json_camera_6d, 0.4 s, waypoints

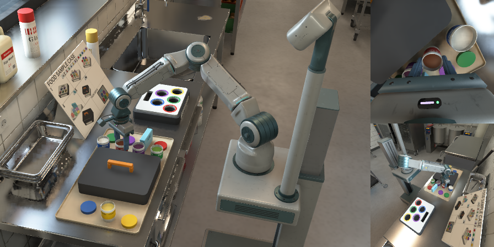R -263 85 1852, -5 81 58, -67 -45 58, 49. Base. Camera 1217, 4 -81 -58
{"arm": {"position": [-0.263, 0.085, 1.852], "rotation": [-0.736, 0.364, -0.570, -0.675, -0.454, 0.581], "gripper": 0.049}, "base": [0.000, 0.000, 0.000]}

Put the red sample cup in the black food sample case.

{"arm": {"position": [-0.260, 0.063, 1.839], "rotation": [-0.736, 0.364, -0.570, -0.675, -0.455, 0.581], "gripper": 0.043}, "base": [0.000, 0.000, 0.000]}
